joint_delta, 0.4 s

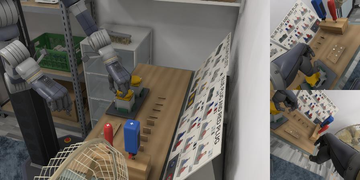R joints 22 -3 17 134 24 -99 -28, 333 -309 194, 0 0 -100, 100 0 0, 26, tips 15 18 124, 15 75 125, 6 43 74, -10 41 66, -21 39 60. L joints -7 33 -47 88 7 -79 30, 462 -96 143, -3 0 -100, -90 44 2, 9, tips 18 -30 106, 18 -64 108, 6 -43 74, -10 -41 66, -21 -39 59. Torso joints 666. Base. Camera 817 -887 743, -28 78 -55, 95 33 -1

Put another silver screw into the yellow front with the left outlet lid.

R500500500500500500500501t500500500i500500500m500500500r500500500l500500500 L348516483344373533779501t500500500i500500500m500500500r500500500l500500499 B500500500
